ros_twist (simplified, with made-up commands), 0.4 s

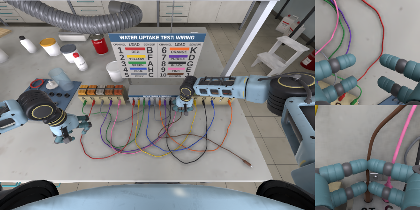R 505 -137 26, 9 -1 -100, 2 100 0, 0, tips 19 -6 109, 19 7 109, -19 8 109, -19 -8 109. L 317 338 131, 0 0 -100, -56 83 -1, 28, tips 19 22 109, 19 -22 109, -19 -22 109, -19 22 109. Base. Head 0 56. Camera 119 2 646, 56 0 -83, 0 -100 0

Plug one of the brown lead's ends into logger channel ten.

right_twist: {linear: {x: -0.016, y: 0.003, z: 0.002}, angular: {x: 0.00, y: 0.02, z: 0.01}}
right_gripper: {position: 0.000}
right_thumb: {thumb_x: 0.000, thumb_y: 0.000, thumb_z: 0.000}
right_index: {index_x: 0.000, index_y: 0.000, index_z: 0.000}
right_middle: {middle_x: 0.000, middle_y: 0.000, middle_z: 0.000}
right_ring: {ring_x: 0.000, ring_y: 0.000, ring_z: 0.000}
left_twist: {linear: {x: 0.000, y: 0.000, z: 0.000}, angular: {x: 0.00, y: 0.00, z: 0.00}}
left_gripper: {position: 0.028}
left_thumb: {thumb_x: 0.000, thumb_y: 0.000, thumb_z: 0.000}
left_index: {index_x: 0.000, index_y: 0.000, index_z: 0.000}
left_middle: {middle_x: 0.000, middle_y: 0.000, middle_z: 0.000}
left_ring: {ring_x: 0.000, ring_y: 0.000, ring_z: 0.000}
cmd_vel: {linear: {x: 0.000, y: 0.000}, angular: {z: 0.000}}
head: {pan: 0.00, tilt: 0.00}
